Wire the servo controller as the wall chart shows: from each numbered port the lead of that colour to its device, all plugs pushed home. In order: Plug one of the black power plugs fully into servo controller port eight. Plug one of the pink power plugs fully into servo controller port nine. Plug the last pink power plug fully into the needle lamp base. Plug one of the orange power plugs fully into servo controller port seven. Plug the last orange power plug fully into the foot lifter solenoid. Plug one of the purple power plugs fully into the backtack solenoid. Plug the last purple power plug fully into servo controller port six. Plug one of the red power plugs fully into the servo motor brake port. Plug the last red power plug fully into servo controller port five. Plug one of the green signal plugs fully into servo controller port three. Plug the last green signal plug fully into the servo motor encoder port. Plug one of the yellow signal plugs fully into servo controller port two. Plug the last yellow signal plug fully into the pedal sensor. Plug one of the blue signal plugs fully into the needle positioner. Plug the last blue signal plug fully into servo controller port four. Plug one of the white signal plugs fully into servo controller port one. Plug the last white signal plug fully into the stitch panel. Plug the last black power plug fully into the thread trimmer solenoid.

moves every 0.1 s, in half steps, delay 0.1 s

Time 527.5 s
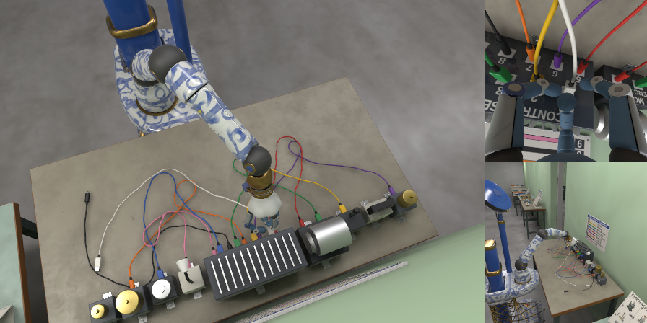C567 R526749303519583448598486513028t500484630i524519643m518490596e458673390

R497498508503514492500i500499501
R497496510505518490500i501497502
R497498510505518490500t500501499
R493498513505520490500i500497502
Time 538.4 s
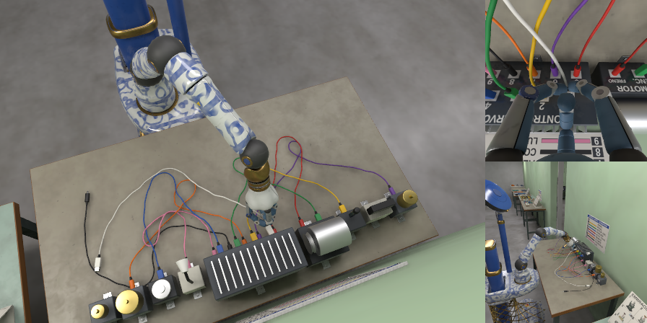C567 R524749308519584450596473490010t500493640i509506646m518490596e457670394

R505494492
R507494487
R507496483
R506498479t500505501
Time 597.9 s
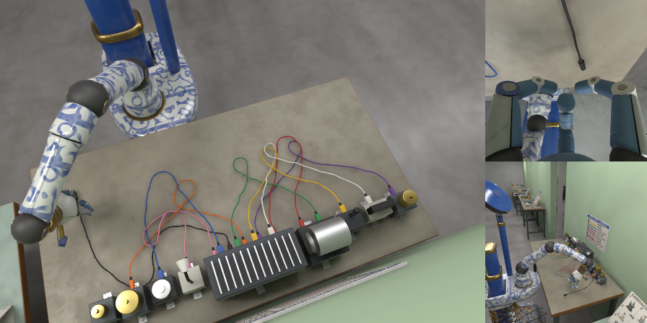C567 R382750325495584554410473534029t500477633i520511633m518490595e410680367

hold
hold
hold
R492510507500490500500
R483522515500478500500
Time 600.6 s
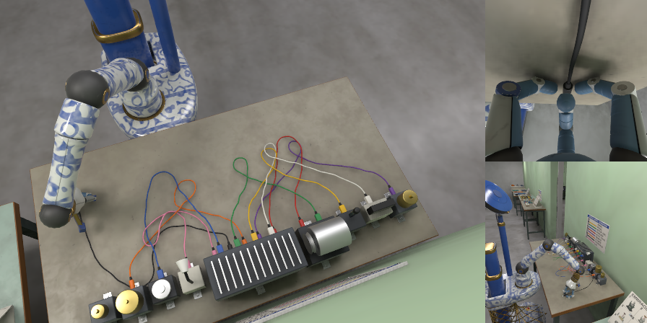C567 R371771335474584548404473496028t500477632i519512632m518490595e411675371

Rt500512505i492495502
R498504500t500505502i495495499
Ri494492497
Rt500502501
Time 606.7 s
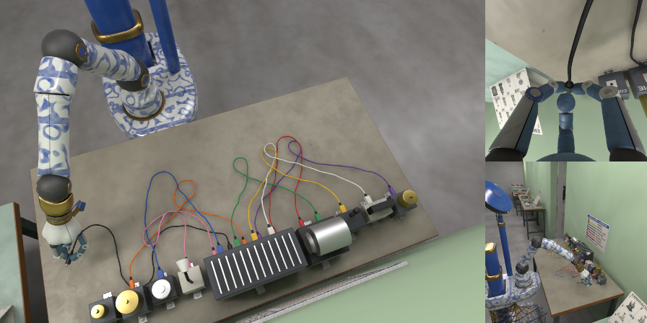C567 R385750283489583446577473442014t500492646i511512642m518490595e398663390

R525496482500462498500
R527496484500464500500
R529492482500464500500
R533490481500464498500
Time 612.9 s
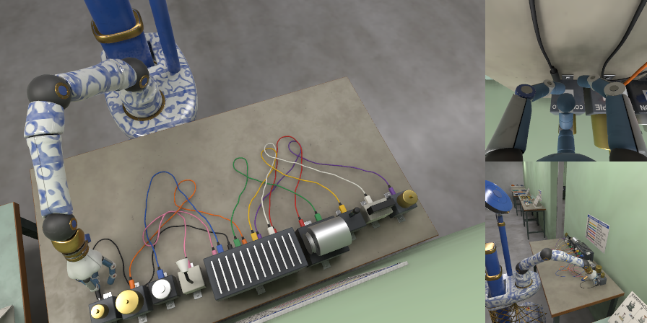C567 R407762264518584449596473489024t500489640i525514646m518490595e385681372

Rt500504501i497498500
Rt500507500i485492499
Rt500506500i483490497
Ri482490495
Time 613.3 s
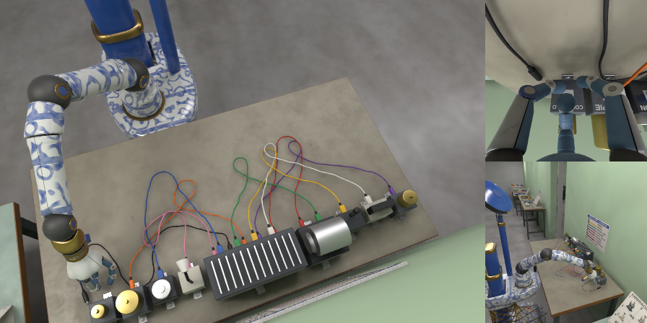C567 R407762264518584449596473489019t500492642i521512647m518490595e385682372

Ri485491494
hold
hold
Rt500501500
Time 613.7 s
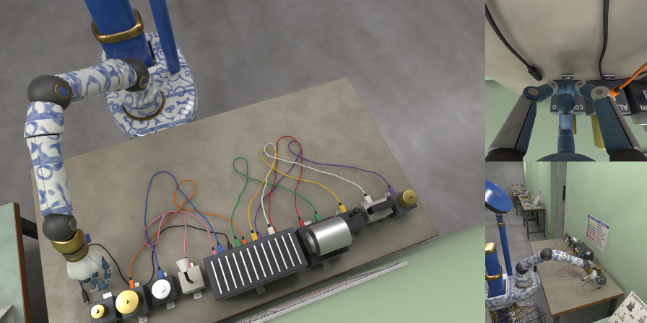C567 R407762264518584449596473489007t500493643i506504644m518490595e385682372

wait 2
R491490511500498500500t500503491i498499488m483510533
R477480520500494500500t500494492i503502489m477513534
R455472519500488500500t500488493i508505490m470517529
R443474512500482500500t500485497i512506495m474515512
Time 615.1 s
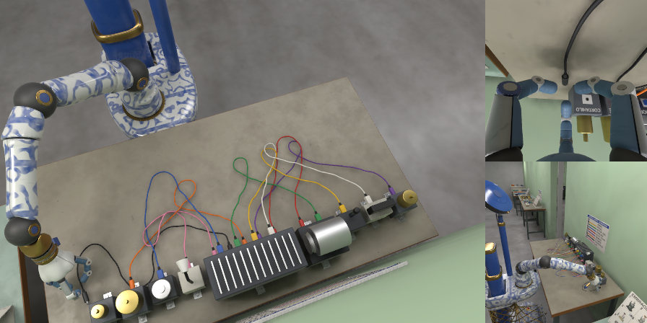C567 R391762264527584454596473508030t500477632i520511633m480512632e372690372

Rm510494503
Rm511493503
Rm518489486
Rm519489483
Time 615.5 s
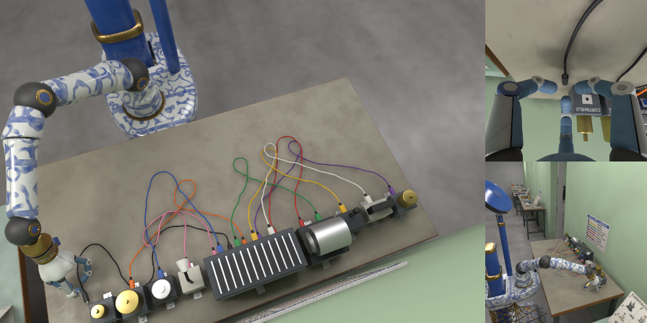C567 R391762264527584453596473507023t500477632i520511633m489506635e372690372

Rm517490482
Rm514492480
Rm512493479
Rm510494481
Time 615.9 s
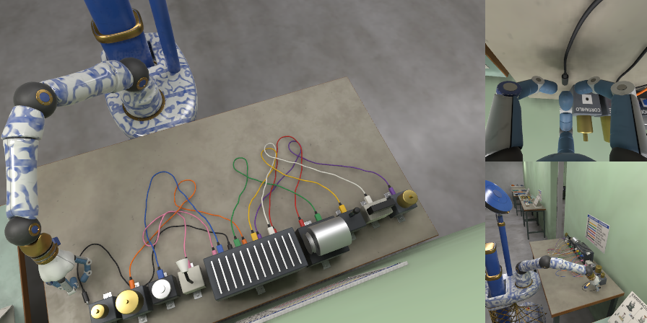C567 R391762264527584453596473507022t500477632i520511633m510494610e372690372

hold
hold
hold
R505504486500498500500
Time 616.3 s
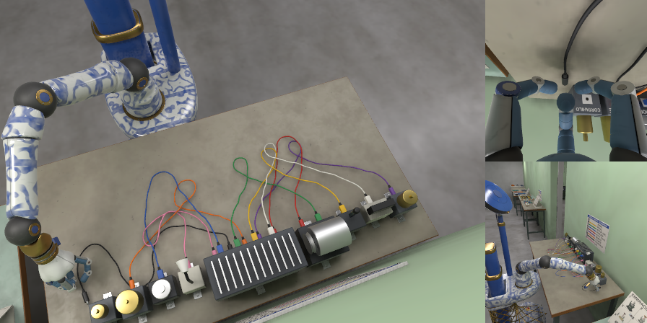C567 R391762264527584453596473507028t500477632i520511633m518489595e372690372

R510508471500496500500
R512512473500496500500
R507510483500496500500
R503506492
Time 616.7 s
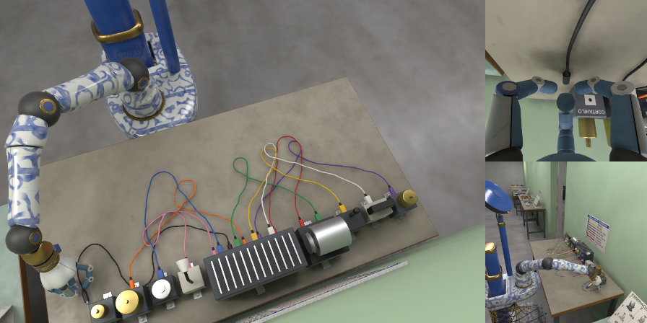C567 R393764259529584454596473510029t500477632i520511633m518489595e373694368

hold
hold
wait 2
R504504496
R505512490
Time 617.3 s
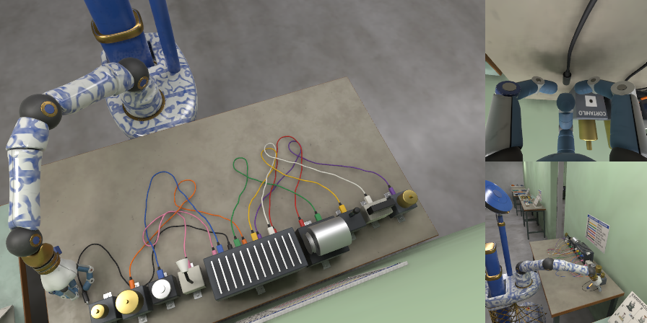C567 R393764258529584455596473511029t500477632i520511633m518489595e373695367

R507520489
R505522492
R502522496
R500518500
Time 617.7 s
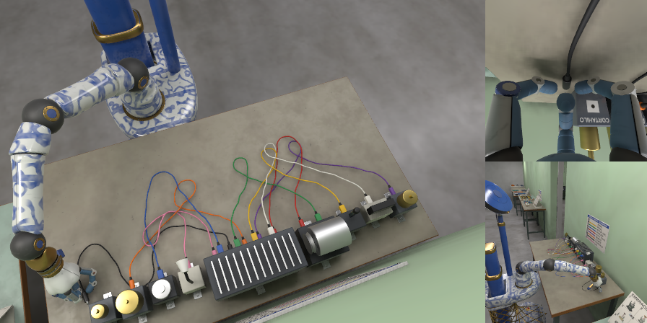C567 R395768256529584455596473511029t500477632i520511633m518489595e374698365

R500510502
hold
hold
Rt500511506i489493503
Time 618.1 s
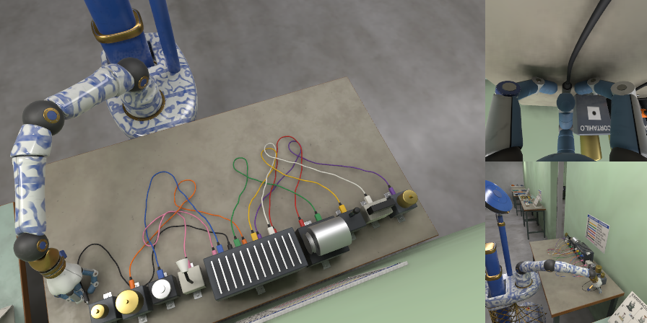C567 R395771256529584455596473511028t500477632i519512632m518489595e374699364

Rt500516507
hold
Rt500506502i495496499
Ri495493497
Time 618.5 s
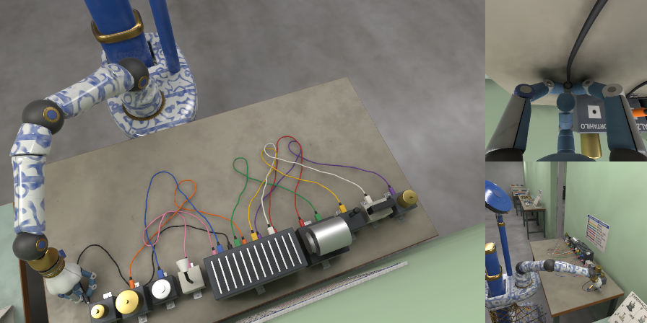C567 R394770257529584454596473510016t500489640i513510638m518489595e374699365

Ri494492496
hold
hold
hold
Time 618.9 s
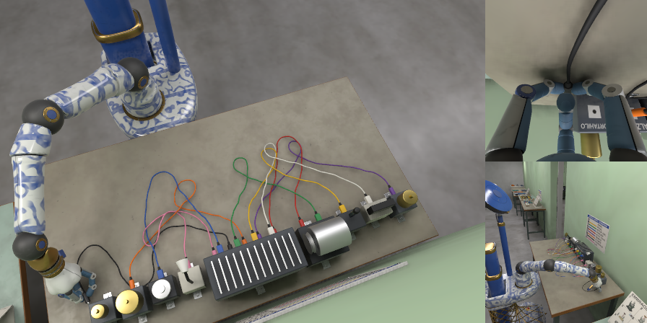C567 R394770257529584454596473510016t500489640i512510638m518489595e374699365

Rt500515498i487490497
Rt500517498i486489496
Rt500515497i487488494
R504510498t500511496i487483491
Ri487481490
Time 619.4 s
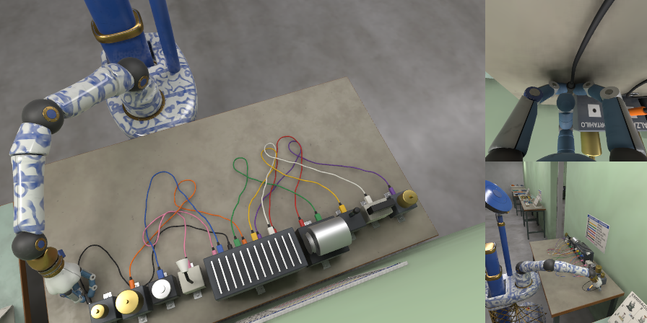C567 R394769257529584454596473510014t500495644i511515642m518489595e374698365

R506510498500500500500
hold
hold
hold
R502500500
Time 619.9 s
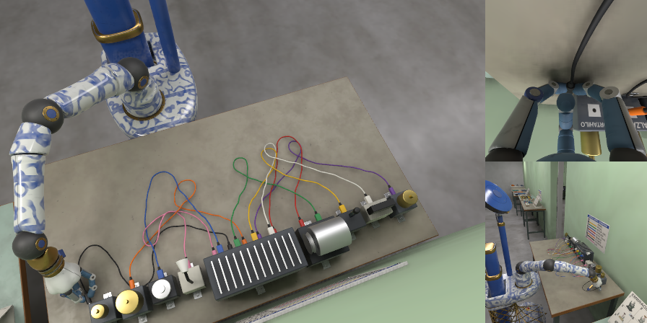C567 R394769257528584454596473510014t500494644i510514642m518489595e374698365

R500488504
R491474519
R484460531
R490444529500502498500
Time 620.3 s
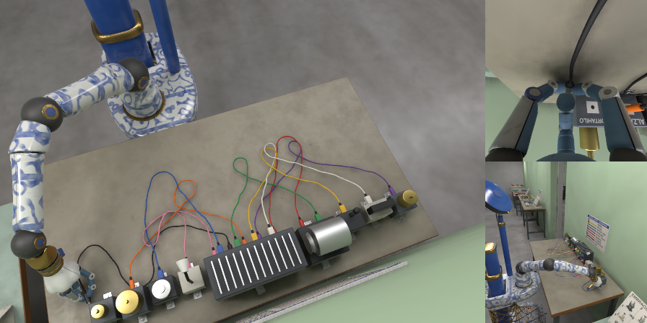C567 R394767258529584454596473510014t500492646i510513642m518489595e373696367

R508436523500504498500
R529436534500510500500
R542442551500516500500
R551450558500520498500
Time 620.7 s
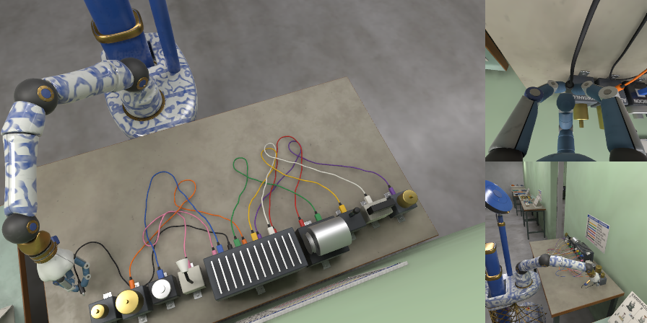C567 R395754265527584452596473507014t500492646i510513642m518489595e374685375

R548460557500520498500
R526474530500514500500
R502486500
R493494490
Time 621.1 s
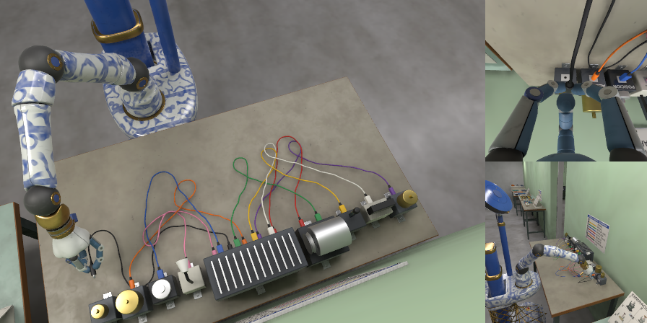C567 R403745275520583448596472494014t500492646i510513642m518489595e382671386

R498498496502498498500
hold
hold
hold
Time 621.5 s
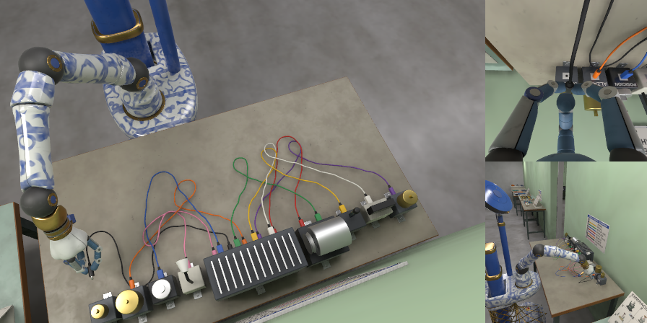C567 R402745274521583449596472494014t500492646i510513642m518489595e382672385

hold
R503520490
R507542481498502500500
R510560475
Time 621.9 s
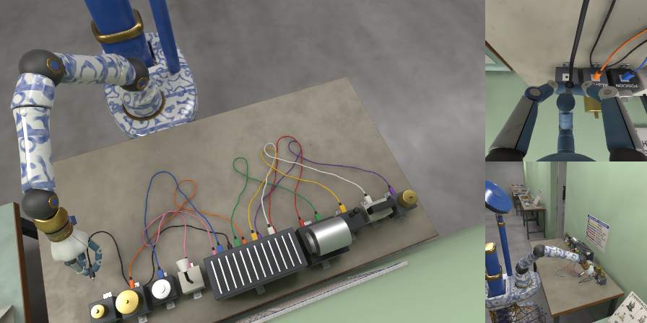C567 R403748272521583449596472494014t500492646i510513642m518489595e381673384

R510562475498502500500
R510552473
R510538471
R510522473
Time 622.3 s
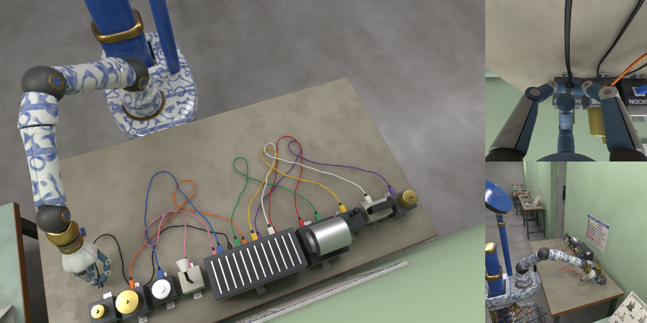C567 R405760267521583448596471493014t500492646i510513642m518489595e382679376

R508510477
R505502486
R503500492
hold
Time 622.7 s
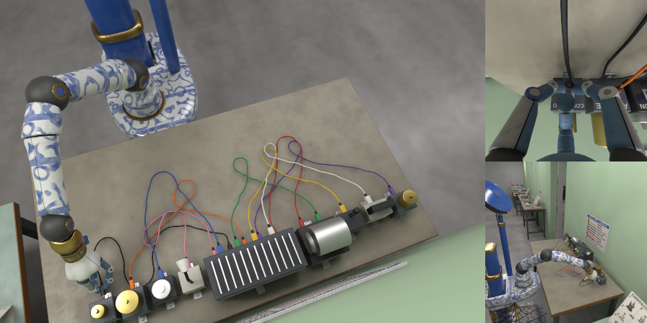C567 R406762262521583448596472493014t500492646i510513642m518489595e383682372

hold
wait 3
R498498498
hold
R500498496
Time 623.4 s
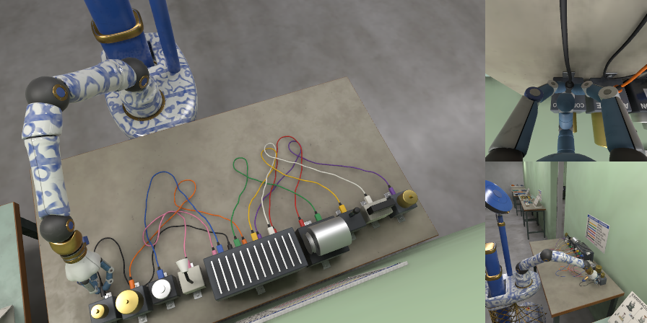C567 R406762262521583448596472493014t500492646i510513642m518489595e383683371

R504500494
R503500492
R505498492
R509498489
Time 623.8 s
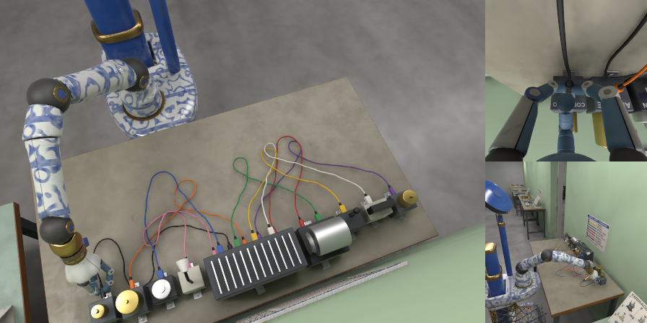C567 R407762261521583448596472493014t500492646i510512642m518489595e383683370

R511500487
R509500487
R507500491
hold
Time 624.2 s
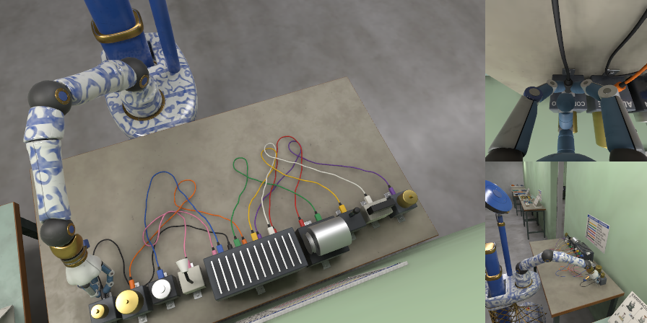C567 R408761260521583448596472493015t500491647i512510642m518489595e384684369

hold
R504500496
R502500496
R502500496
hold
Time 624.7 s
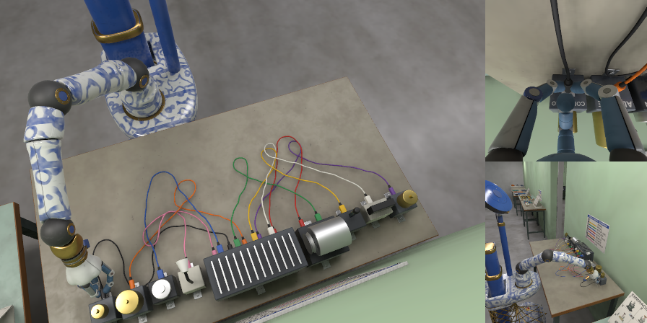C567 R408761260521583448596472493014t500491647i512510642m518489595e384684369

hold
Rt500485501i513507499
Rt500480501i516506500
Rt500481500i517506500
R498498500t500491498i511505503
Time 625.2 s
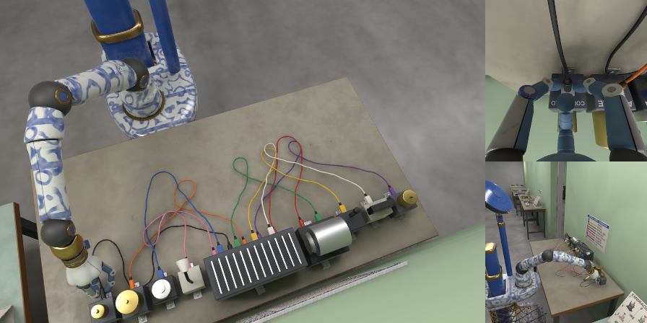C567 R408762259521583448596472493027t500479647i519513641m518489595e385684369

Rt500506496i502501504
Rt500511496i497499504
Rt500510497
Rt500506498
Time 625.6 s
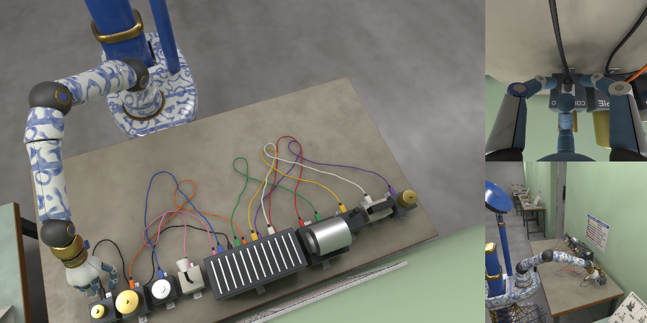C567 R408761259521583448596472493035t500478644i528516646m518489595e384684369

Ri498499500
hold
hold
R497500508502502500500
R493502517502504500500
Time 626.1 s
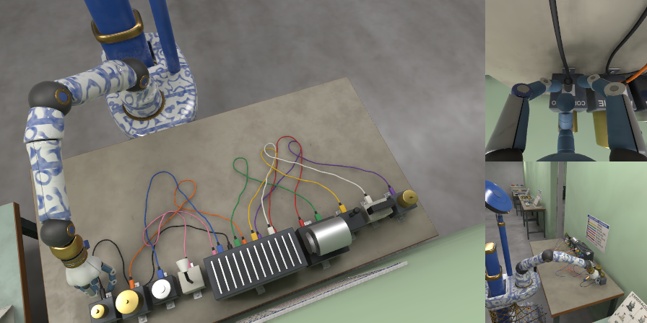C567 R408761259521583448596472493028t500483642i525514646m518489595e384684369

R492502521502504502500
R493502517504502502500
R497500510
hold
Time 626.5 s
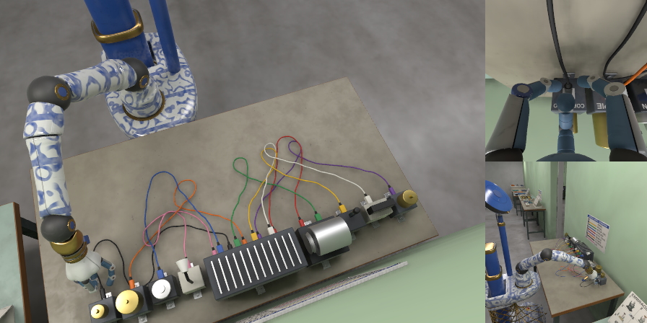C567 R406762263519584449596472490028t500484642i525514646m518489595e384682371

hold
hold
Rt500512500i488493502
R500500500i483490497
Rt500509500i482489495
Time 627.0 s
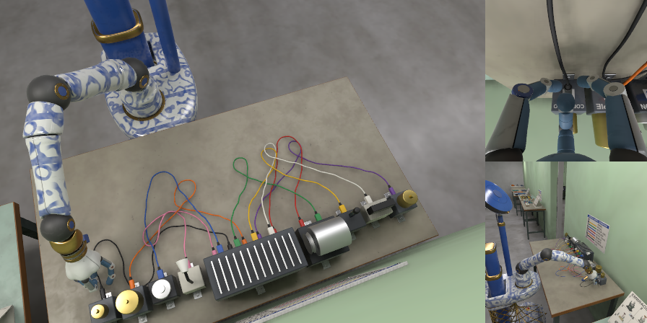C567 R406762263519584450596472490025t500486642i523513647m518489595e384682372

Rt500502501i483490493
Rt500505496i480488489
Rt500508493i480488487
Ri478487484
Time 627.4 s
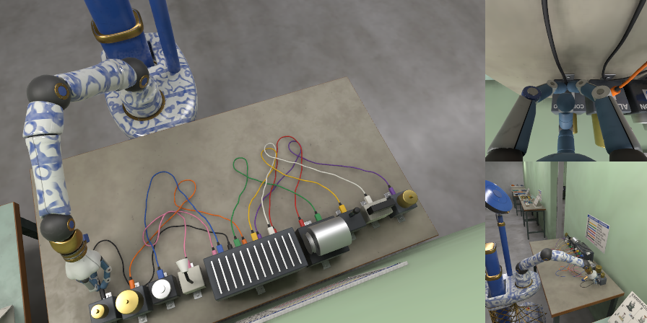C567 R406762264519584450596472490010t500492644i509505645m518489595e384682372

Rt500510492
Rt500513491
Rt500515489
hold
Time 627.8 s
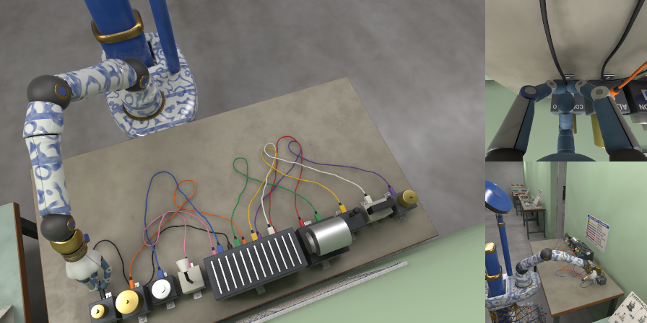C567 R406762264519584450596472490010t500492642i508505645m518489595e384682372

hold
R500498496
R502496496
R506494496
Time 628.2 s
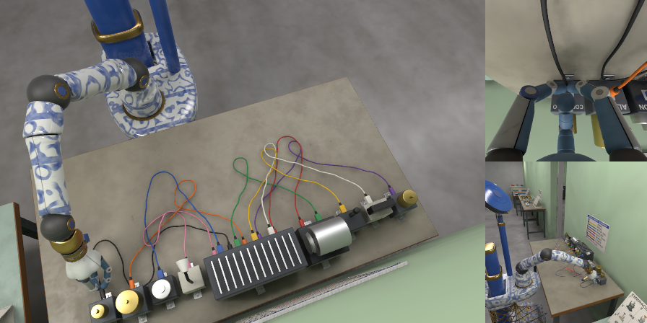C567 R406762264519584450596472490009t500492642i508505645m518489595e384682372

hold
R504496494
R504498494e494504498
hold
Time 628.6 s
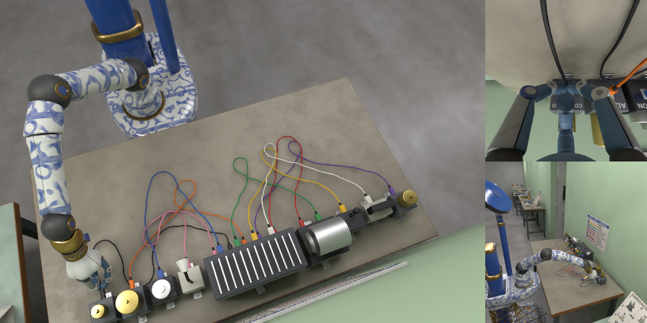C567 R407761264519585450596473490009t500492642i507506645m518489595e385681372

hold
hold
R503498492
R505498488
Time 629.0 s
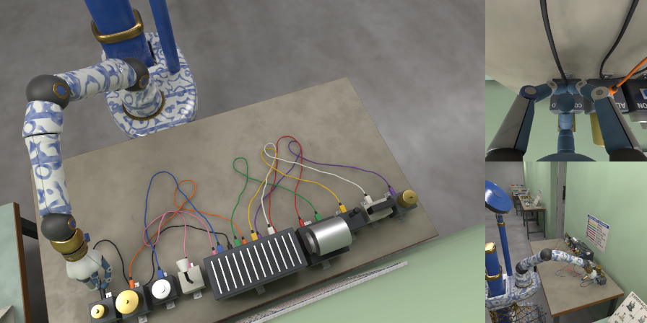C567 R407761264519585450596473490009t500492642i507506645m518489595e384682372

R509500485t500504500
R511500483t500509496
R511500483t500516491
R507500485t500521486
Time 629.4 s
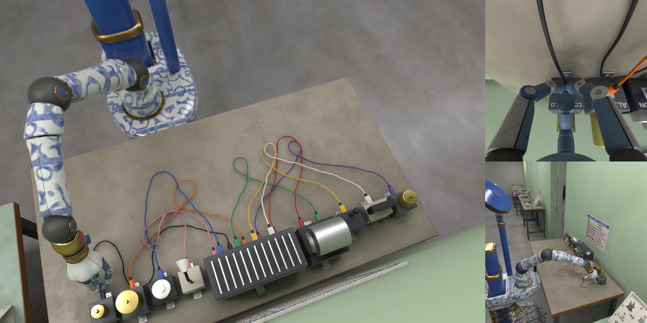C567 R408761263519585450596473490010t500490644i507504645m518489595e385682371

R507500485t500523485
Rt500525483
hold
hold
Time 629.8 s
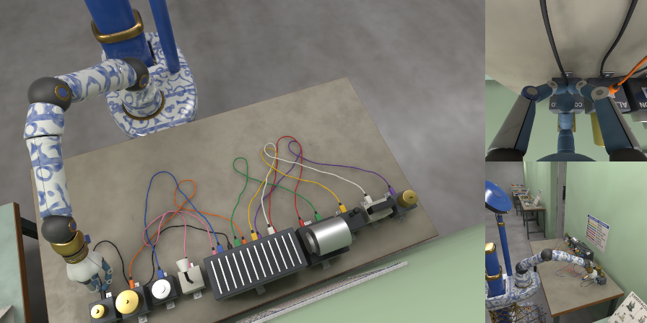C567 R407761263518585451596473489009t500493643i507506645m518489595e385683370

hold
Rt500493500i495496495
Rt500483499i512506499
Rt500481500i512506498
Rt500482499i511508498
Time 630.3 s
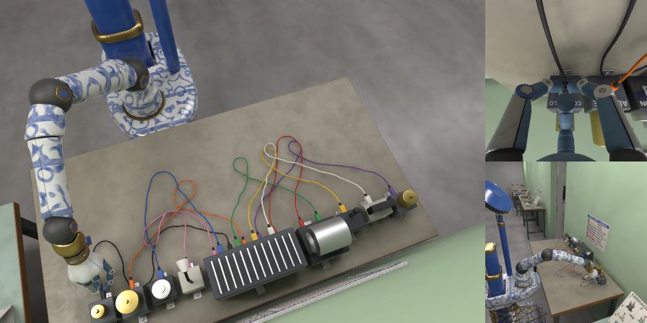C567 R408761262519585450596473490015t500486643i510505644m518489595e385683370

Rt500493498i516510501
R500498500t500503499i513507503
Rt500508500i508504504
Rt500507500
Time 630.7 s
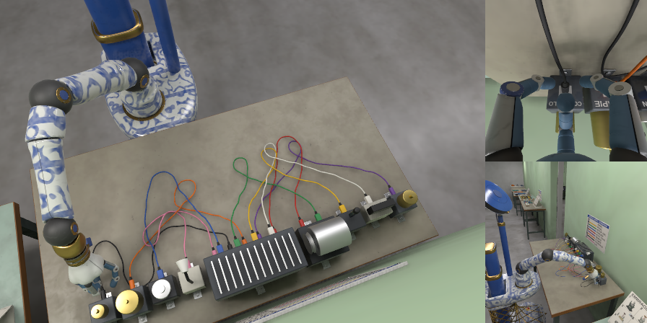C567 R409761261519584450596472490038t500472641i527517644m518489595e385683370

Rt500504500
hold
hold
R498492504
R497480510
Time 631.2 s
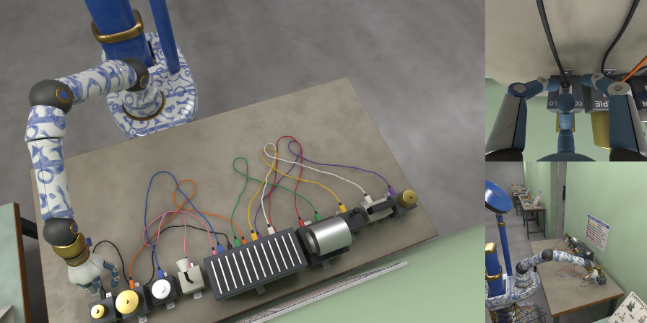C567 R409761261519584450596472490035t500480641i530518647m518489595e385683370

R494464521
R488454533
R484450547
R480452560
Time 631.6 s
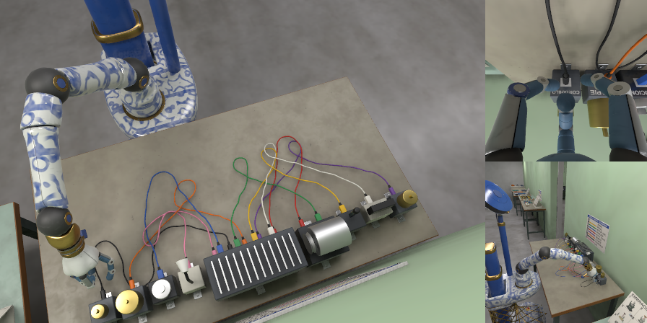C567 R407753266519584449596472490035t500480641i530518647m518489595e384678375

R478462560
R480472554
R487486537
R492496521
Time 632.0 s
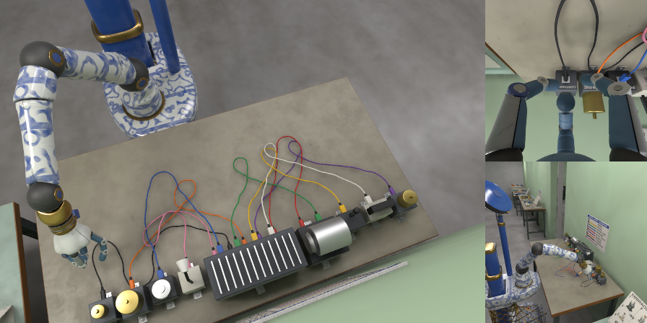C567 R402745278519584449596473490035t500480641i530518647m518489595e383670387

R497500508
hold
hold
hold
R500492522t500500492i488493486m478513530
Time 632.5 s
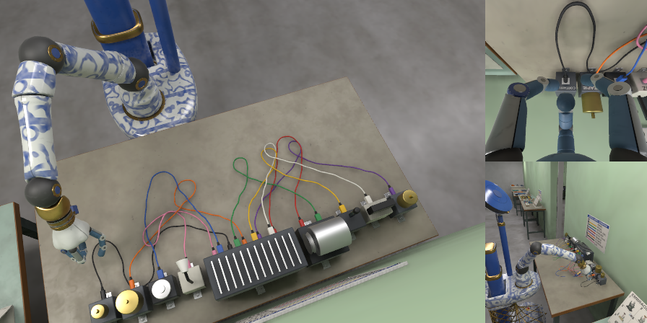C567 R402745280519584449596472490035t500480641i530518647m518489595e383668389

R499482544t500493493i493496486m461523537
R505468566t500488494i502501489m459524530
R514460579t500486502i512507503m466520519
R520456585t500489505i511506507m480512511
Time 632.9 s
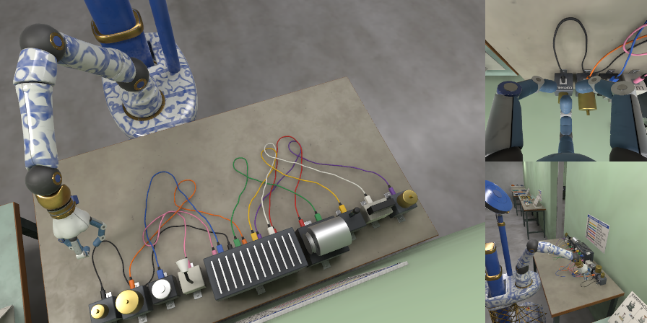C567 R402742288519584449596472490029t500473634i522513633m487507629e384663398

R525454586m489506507
R524456580
R524458576
R526464576504500500500e680486551
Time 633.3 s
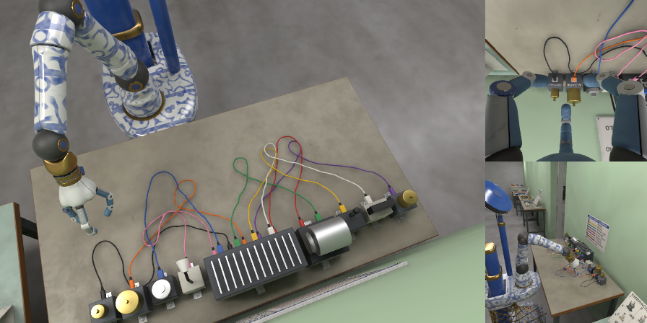C567 R406732306518584448596473490060t500463639i533519640m467519640e398654416

R528462576e694508540
R532450576500498500500e656522546
R526446580t500499501e616528553
R521454571500498498500e580526548
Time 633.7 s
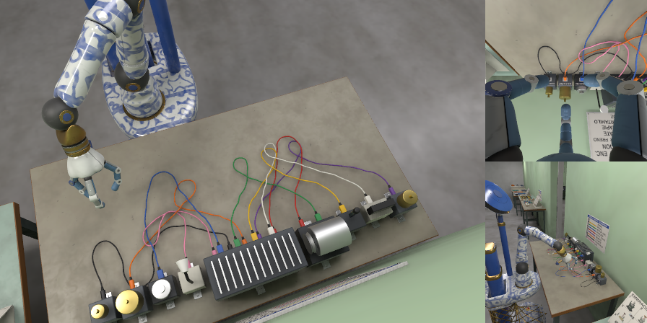C567 R411723322517584449596473489060t500463640i533519640m467519640e434655426

R514468551
R504482528
R501492512
R500498502502498500500
